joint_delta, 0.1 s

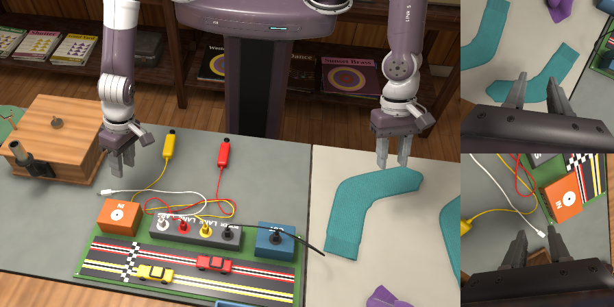R joints 9 29 67 52 -9 19 106, 510 -272 129, 22 -9 -97, 93 -28 23, 37. L joints 23 14 56 87 -137 0 -53, 456 360 206, 37 16 -92, 24 -97 -7, 36. Torso joints 824. Base. Camera 1037 83 891, -62 -10 -78, -15 99 0

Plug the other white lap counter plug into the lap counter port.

R494564478451345555473501 L500501499501500500500500
